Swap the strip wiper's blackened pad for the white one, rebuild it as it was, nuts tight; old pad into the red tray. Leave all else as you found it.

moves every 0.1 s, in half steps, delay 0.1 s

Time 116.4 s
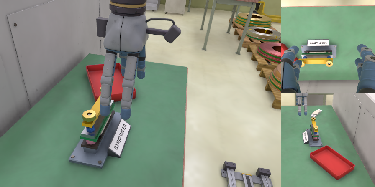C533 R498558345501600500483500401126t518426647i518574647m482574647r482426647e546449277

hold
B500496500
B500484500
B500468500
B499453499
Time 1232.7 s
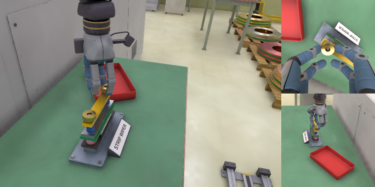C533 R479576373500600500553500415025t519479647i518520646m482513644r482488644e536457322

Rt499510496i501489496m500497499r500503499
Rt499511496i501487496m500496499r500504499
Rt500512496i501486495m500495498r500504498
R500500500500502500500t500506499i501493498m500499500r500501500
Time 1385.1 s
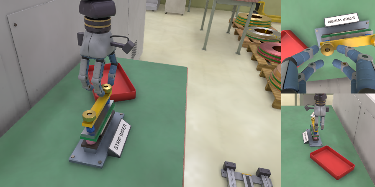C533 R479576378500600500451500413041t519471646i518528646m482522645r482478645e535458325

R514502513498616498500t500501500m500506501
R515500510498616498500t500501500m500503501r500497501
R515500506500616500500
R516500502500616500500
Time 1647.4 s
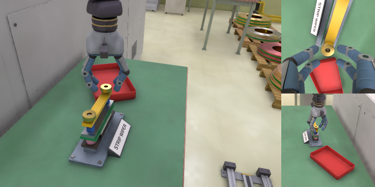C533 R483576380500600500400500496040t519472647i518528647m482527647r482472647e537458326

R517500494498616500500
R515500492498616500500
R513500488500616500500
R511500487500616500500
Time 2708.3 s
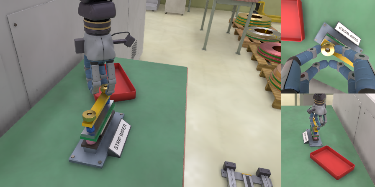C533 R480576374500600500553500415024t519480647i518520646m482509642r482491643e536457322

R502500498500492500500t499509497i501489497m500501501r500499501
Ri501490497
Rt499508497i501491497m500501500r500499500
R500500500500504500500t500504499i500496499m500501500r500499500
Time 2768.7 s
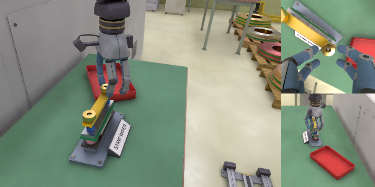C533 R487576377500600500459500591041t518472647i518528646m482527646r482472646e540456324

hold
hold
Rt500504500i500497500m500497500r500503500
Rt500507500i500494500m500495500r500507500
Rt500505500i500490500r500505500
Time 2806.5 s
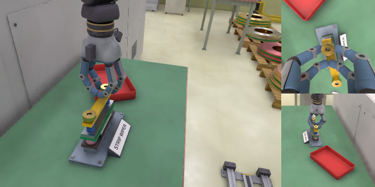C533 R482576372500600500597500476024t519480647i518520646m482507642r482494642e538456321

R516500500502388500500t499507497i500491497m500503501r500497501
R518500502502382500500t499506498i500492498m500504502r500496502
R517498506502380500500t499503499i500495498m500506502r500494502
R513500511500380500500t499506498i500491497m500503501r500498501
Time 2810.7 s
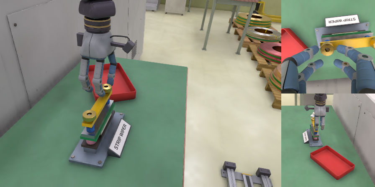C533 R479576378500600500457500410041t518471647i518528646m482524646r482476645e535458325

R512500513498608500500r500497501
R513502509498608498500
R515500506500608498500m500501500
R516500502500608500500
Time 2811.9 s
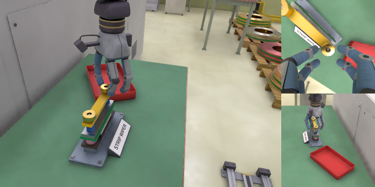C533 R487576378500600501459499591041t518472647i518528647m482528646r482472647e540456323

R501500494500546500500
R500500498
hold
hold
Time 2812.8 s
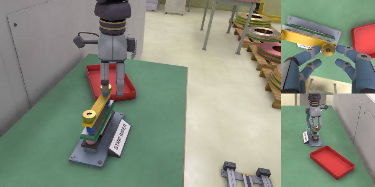C533 R488576376500600501487499599028t518478647i518522647m482524646r482477647e540455323

Ri500501500m500495500
Rt500503499i500494499m500497499r500504499
Rt500506497i500488496m500492497r500509496
Rt500510496i500481493m500487495r500514494
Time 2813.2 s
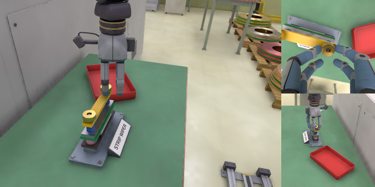C533 R488576376500600501487499599026t518480647i518522647m482519646r482482646e540455323

Rt500511496m500488495
R500500500500494500500t500512496i500481494m500491497r500509497
R500500502500486500500i500482494r500504499
R500500504500470500500
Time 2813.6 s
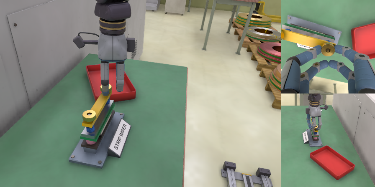C533 R488576377500600501485499599024t518481646i518520646m482507642r482494641e540455323

R499500506500450500500m500498500
R495500509500426500500t500510497i500483494m500499500r500501500
R491500511500406500500i500484494m500501500r500500501
R491498513500394500500t499508497i500485495m500501500r500499500
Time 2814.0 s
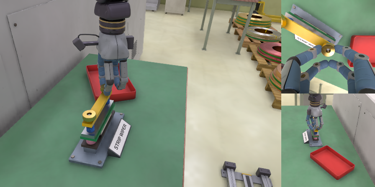C533 R487576378499600500448500585023t520481646i518520647m482507642r482493642e539456324

R489500513502388500500t499507498i500487496m500503501r500498501
R487500510502388500500t499506498i500489496m500504501r500496501
R485500508502388500500i501490497
R484500504500390500500i501490497m500503501r500497501
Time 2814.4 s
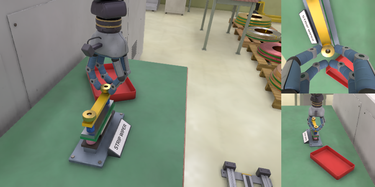C533 R484576380500600500403500526024t519480647i518520647m482511643r482491643e538458326

R484500498502388500500t499508497i501488496m500499500r500501500
R484498498502388502500t499510496i501486495m500497499r500503499
R485500492500388500500t499509497i501487496
R485500492500390500500t499510497i501485495m500497499r500503499
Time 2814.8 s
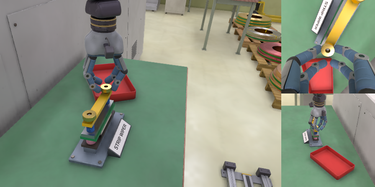C533 R481576379500600500413500451024t519480646i518520646m482510643r482491643e536458326

R486500487502390500500i501485495m500497499
R490498485502388502500i501485495m500498500
R490498485502388502500i501487496m500500501
R496500484500390500500t499508497i502491497m500504501r500497501
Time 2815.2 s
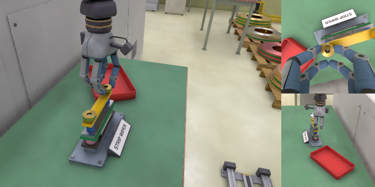C533 R479576377500600500472500404024t519479647i518519646m482508643r482493642e535458324

R502500484500390500500i502491497m500504501r500496501
R500500484500400500500t499507498i502492498m500504501r500495502
R505500487500418500500t499507498i502490497r500498501
R503500492500444500500t499511496i502486495m500497499r500503499
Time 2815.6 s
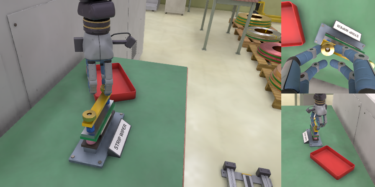C533 R479576374500600500542500409025t519479647i518520647m482512644r482489644e536457323

Rt500512496i502485495m500495498r500505498
Ri502486495
Rt500510496i502486495m500498499r500502499
Ri502487495m500501500r500499500
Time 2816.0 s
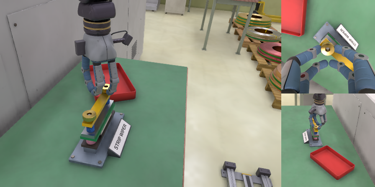C533 R480576373500600500558500418024t519480647i518520647m482508642r482493642e536457322

R500500500500502500500t500505498i501493498m500501500r500499500
R500500500500508500500t500500501i500500501m500500501r500500501
R498500502500520500500t500499500i500501500m500501500r500499500
R496500504500534500500i500501500
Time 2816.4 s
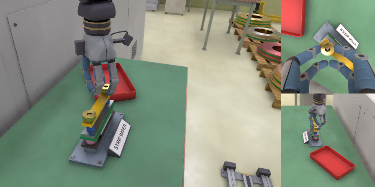C533 R479576373500600500552500415027t519478647i518521647m482509643r482492643e536457322

R497500508500558500500m500501500r500499500
R497500512500588500500t500499500i500501500m500502500r500498500
R500500516500608500500t500496500i500505500m500506501r500494501
R500500518498614500500t500492500i500507500m500514503r500485503
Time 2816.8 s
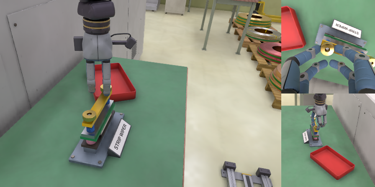C533 R479576375500600500509500400029t519477647i518522647m482510643r482491643e535457323

R504500518498616500500m500515503r500484503
R508502515498616500500t499497500m500512503r500487503
R512500513500616500500t499501500r500492502
R514500513500616500500m500504501r500496501
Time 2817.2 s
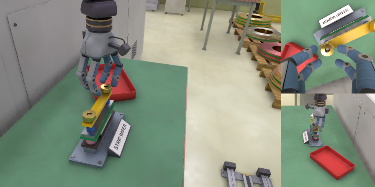C533 R480576379500600500427500432042t518470647i518528647m482526646r482474646e536458325

R515500508498616498500
R517500506498616500500
R516500502500616500500r500499500
R518500498500616500500
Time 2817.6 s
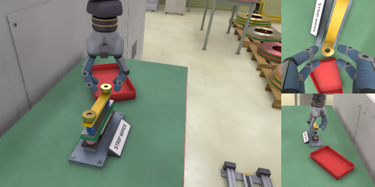C533 R484576380500600500400500506041t518471647i518528647m482527647r482473647e537458325

R515502494498616500500
R515500492498616500500
R513500488498616500500
R511500487500616498500
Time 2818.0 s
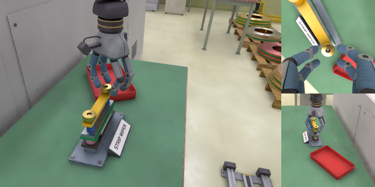C533 R486576379500600500428500570041t518471647i518528647m482528647r482472647e539457325

R508500483500616498500
R504500481498616500500
R500500482498616500500
R498500484498616500500
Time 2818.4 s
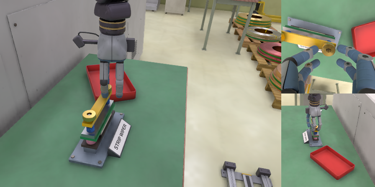C533 R488576375500600500512500599041t518471647i518528647m482528647r482472647e540455322

R494500485500616500500
R490500485500616500500
R486502487498616500500
R485500490498616500500
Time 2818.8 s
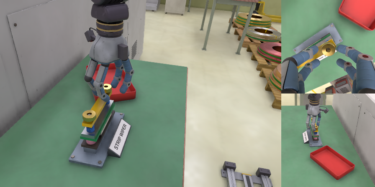C533 R486576372500600500574500568041t518471647i518528647m482528647r482472647e540455321

R483500494498616500500
R483500496500616498500
R484500502500616498500
R482500504498616500500
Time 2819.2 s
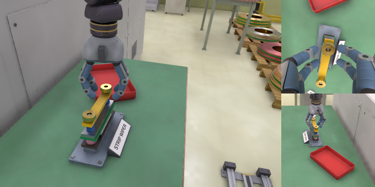C533 R483576371500600500599500483041t518471647i518528647m482528647r482472647e538455321

R486500504498592500500
R492500503500548500500
R498500500
hold
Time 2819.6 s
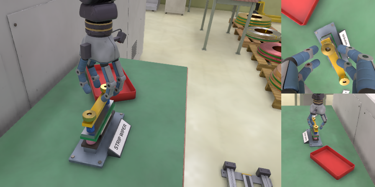C533 R481576372500600500583500445041t518471647i518528647m482528647r482472647e537456322

hold
Rt500504500i500495500m500496500r500504500
Rt500506500i500494500m500495500r500505500
Rm500495500r500505500
Rt500506500i500494500m500495500r500505500
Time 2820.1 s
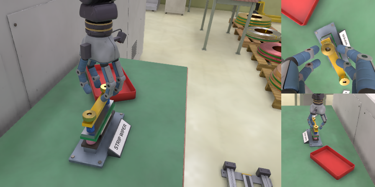C533 R481576372500600500583500445033t518476647i518524647m482524647r482475647e537456321

Rt500505500i500495500m500495500r500505500
Rt500502499i500497499m500498499r500502499
Rt500505498i500491497m500493498r500507498
Rt500509496i500485494m500488495r500512495
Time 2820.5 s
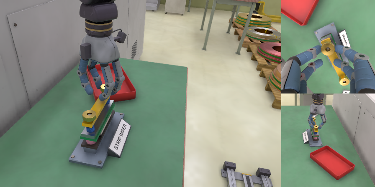C533 R481576372500600500583500445027t518479647i518522647m482520646r482480646e537456321

Rt500512496i500482493m500486495r500514495
Ri500483494
R500500500500496500500t500512496i500482494m500494498r500506498
R502500500500486500500
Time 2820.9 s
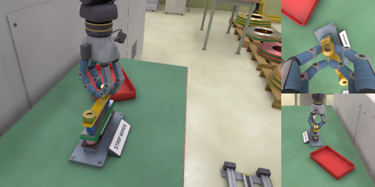C533 R481576372500600500584500445024t518480646i518520646m482507641r482493642e537456322

R506500497500470500500
R508498497500450500500
R512498497500426500500
R514500498502402500500
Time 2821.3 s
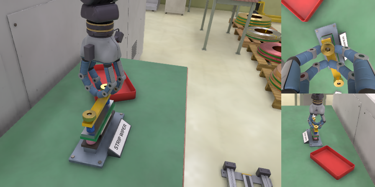C533 R482576372500600500595500468024t519480646i518520646m482507642r482493642e538456321

R516500500502388500500
R517500504502382500500i500483494m500499500r500501500
R515498508500380500500t500510496i500484494
R513498511500380500500t500510497m500500501r500500501
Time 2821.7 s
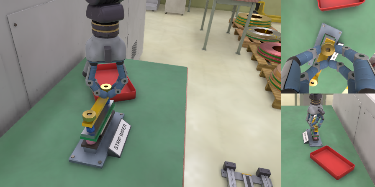C533 R485576372500600500590500543024t519480646i518521647m482507642r482493642e539455321

R512500515500380502500i500485495
R510500515500380502500t499509497m500501500r500499500
R506500515500380500500t499509497i501486495m500501500r500499500
R502500518502382500500t499507498i501488496m500503501r500497501
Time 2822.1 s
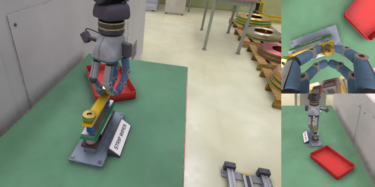C533 R488576375500600500529500596024t519480646i518520647m482508643r482492643e540455322

R498500516502382500500i501489497
R498500516502380500500i501489497m500503501r500497501
R492500515500380500500t499507498i501489497
R492500515500380500500i501490497
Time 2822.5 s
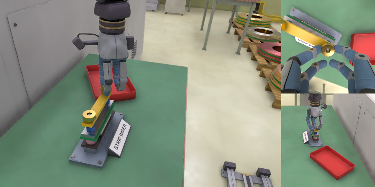C533 R487576378500600500449500586024t519480647i518520647m482510643r482489643e539456324

R487500512500382500500t499505498i501491497m500502501r500498501
R483500506502382500500t500506498i501490497
R482500504502380502500t500508497i501488496m500499500r500501500
R482500500502380502500t500509497i501487496m500497499r500503499
